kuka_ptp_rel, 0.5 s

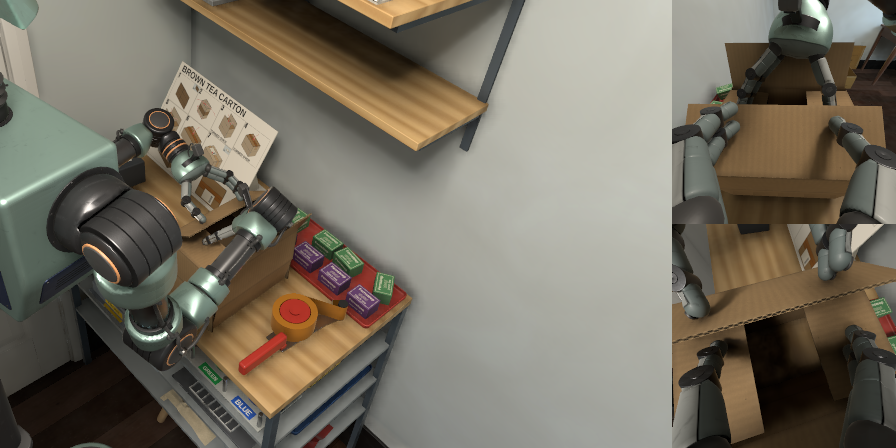R joints 8 -7 105 28 -94 28, 510 -76 198, 26 56 -79, 92 -38 3, 126, tips 0 -74 146, 12 74 146, -12 76 146. L joints 22 -6 76 61 -97 2, 517 -21 238, -9 -91 -40, -99 12 -6, 101, tips 0 59 145, 12 -58 146, -12 -59 147. Torso joints 911. Base. Camera -311 -688 1178, 68 31 -67, 53 -83 16

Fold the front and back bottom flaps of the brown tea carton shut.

R: PTP_REL {A1 4.69, A2 17.90, A3 6.56, A4 24.70, A5 -5.50, A6 10.24}
R: SET_thumb({thumb_x 0.0, thumb_y -2.8, thumb_z -1.6})
R: SET_middle({middle_x 0.0, middle_y 1.4, middle_z 0.1})
L: PTP_REL {A1 -0.04, A2 -0.67, A3 -3.63, A4 -1.06, A5 1.73, A6 -4.39}
L: GRIP(99.3)
